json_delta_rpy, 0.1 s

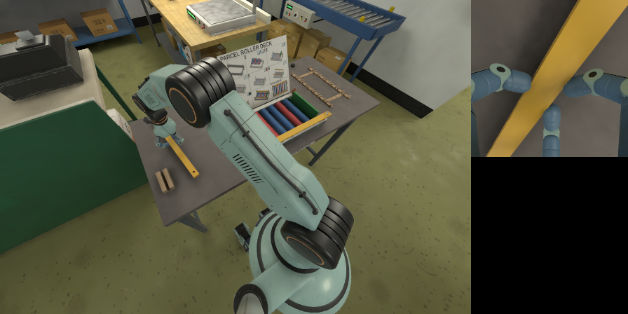R 565 208 20, 0 0 -100, 14 -99 0, 31, tips 0 -27 133, 18 12 132, -17 13 131. Base. Head -31 60. Camera 31 176 645, 43 -26 -87, -51 -86 0

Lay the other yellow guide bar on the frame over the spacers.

{"arm": {"position": {"x": -5.1, "y": -17.5, "z": 7.8}, "rotation": {"roll": 0.0, "pitch": 0.0, "yaw": 0.5}, "grip": 0.11}}
